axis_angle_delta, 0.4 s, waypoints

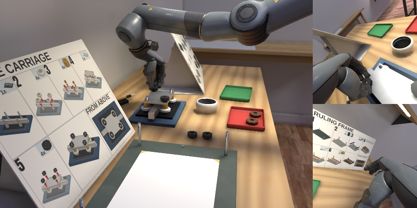R 528 -145 293, 0 0 -100, 100 0 0, 96, tips 17 -13 122, 29 106 123, 6 107 125, -18 107 121. L 631 362 84, 0 1 -100, -14 99 1, 18, tips 17 -30 123, 25 -65 124, 6 -66 124, -13 -42 57. Camera -94 1139 395, 64 -69 -34, -74 -68 0

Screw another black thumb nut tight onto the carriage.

right position: 0.1 0.1 0.0; rotation: -0.55 0.40 0.73 0.1
left position: 0.0 0.1 -0.3; rotation: 0.03 -0.07 1.00 1.7; gripper: 2.5; thumb: 0.0 0.4 0.0; index: 0.0 -0.4 0.0; middle: 0.0 -0.4 0.0; ring: 0.0 0.1 0.1
